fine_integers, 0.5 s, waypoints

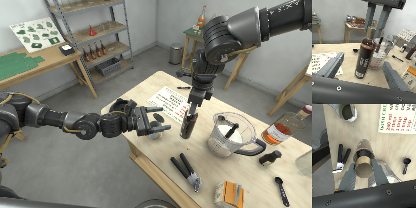R 491 -115 269, -1 0 -100, 93 -36 -1, 34. L 459 2 232, 36 -92 -18, -93 -37 0, 87. Base. Head 5 49. Camera 129 6 693, 66 6 -75, 9 -100 0
49075,-11503,26941,-25795,-17729,140,3404,45946,228,23194,16356,-11087,13627,8651,0,0,0,860,8490

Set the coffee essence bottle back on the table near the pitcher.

49010,-11315,23055,-25033,-18810,112,2706,45886,271,23230,16349,-11086,13632,8651,-4,0,1,861,8487
